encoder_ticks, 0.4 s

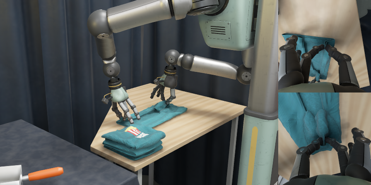R joints -3 3 -19 107 -10 -96 36, 449 -114 802, 14 -1 -99, 98 -12 14, 0, tips 0 -12 144, 23 78 145, 0 6 147, -23 78 145. L joints 73 34 -109 84 -58 1 -41, 481 174 785, -13 -16 -98, 99 -2 -13, 0, tips 0 10 146, 23 -78 145, 0 -7 148, -23 -77 145. Torso joints 815. Base. Camera -550 1260 1353, 62 -73 -29, -76 -65 1
2017,2085,1829,3266,1936,958,2458,0,0,-12,144,23,78,145,0,6,147,-23,78,145,2879,2438,813,3009,1383,2054,1580,0,0,10,146,23,-78,145,0,-7,148,-23,-77,145,815,0,0,2048

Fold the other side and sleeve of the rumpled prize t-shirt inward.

2012,2093,1821,3266,1943,964,2474,0,0,10,133,23,82,143,0,-26,124,-23,83,143,2876,2438,813,3010,1385,2051,1580,0,0,-1,140,23,-83,142,0,11,139,-23,-83,143,815,0,0,2048
